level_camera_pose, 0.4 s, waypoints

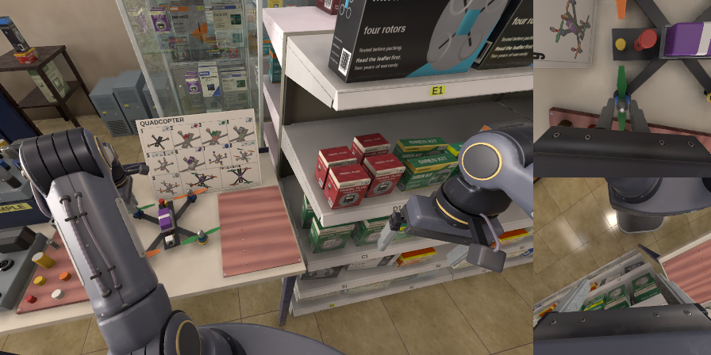R 276 395 199, 0 100 0, -97 0 23, 110. L -457 640 484, 0 100 0, 30 0 -95, 24. Base. Camera 700, 0 72 70, 100 0 0
R569599300500600500403500523110 L386660371500600500530500405024 B500500500

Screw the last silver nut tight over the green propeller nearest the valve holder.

L386660371500600500593500464024
